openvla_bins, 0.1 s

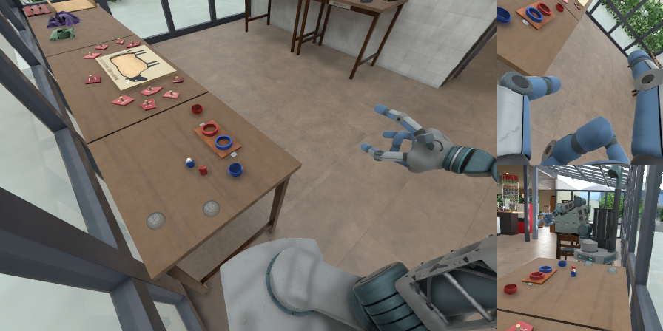R 374 -71 573, -47 -33 82, 85 -41 32, 76, tips 0 -48 158, 93 0 158, 0 47 157, 24 0 98. Base. Camera 651, 0 -61 -79

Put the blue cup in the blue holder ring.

115 129 132 127 128 126 121 128 128 128 128 128 128 128 128 128 128 128 128 128 128 128
